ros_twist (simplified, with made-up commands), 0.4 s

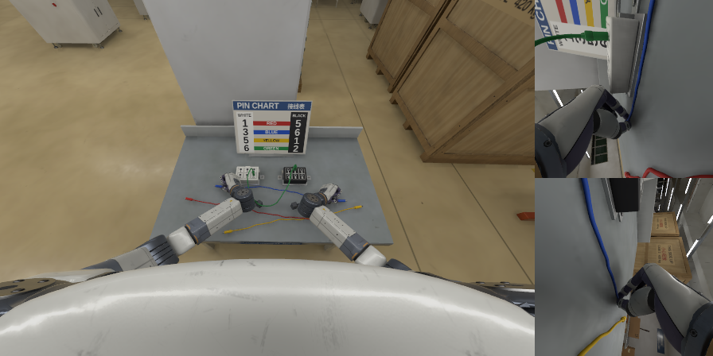R 466 -309 12, -9 -74 -67, 97 -21 9, 0, tips 13 38 124, 17 51 126, 6 44 71, -10 40 63, -21 39 57. L 535 205 12, 15 73 -67, -99 11 -11, 0, tips 13 -36 125, 16 -52 126, 7 -43 74, -10 -40 66, -21 -39 60. Base. Head 0 58. Camera 117 0 750, 53 0 -85, 0 -100 0

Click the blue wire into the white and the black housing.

right_twist: {linear: {x: 0.000, y: 0.001, z: 0.033}, angular: {x: 0.00, y: 0.00, z: 0.00}}
right_gripper: {position: 0.000}
right_thumb: {thumb_x: 0.000, thumb_y: 0.000, thumb_z: 0.000}
right_index: {index_x: 0.000, index_y: 0.000, index_z: 0.000}
right_middle: {middle_x: 0.000, middle_y: 0.000, middle_z: -0.010}
right_ring: {ring_x: 0.000, ring_y: 0.002, ring_z: -0.007}
right_little: {little_x: -0.001, little_y: 0.003, little_z: -0.006}
left_twist: {linear: {x: -0.001, y: -0.002, z: 0.033}, angular: {x: 0.00, y: 0.00, z: 0.00}}
left_gripper: {position: 0.000}
left_thumb: {thumb_x: 0.000, thumb_y: -0.021, thumb_z: -0.005}
left_index: {index_x: 0.001, index_y: 0.006, index_z: -0.002}
left_middle: {middle_x: 0.000, middle_y: 0.001, middle_z: -0.007}
left_ring: {ring_x: 0.000, ring_y: 0.000, ring_z: -0.006}
left_little: {little_x: 0.000, little_y: 0.001, little_z: -0.005}
cmd_vel: {linear: {x: 0.000, y: 0.000}, angular: {z: 0.000}}
head: {pan: 0.00, tilt: 0.00}
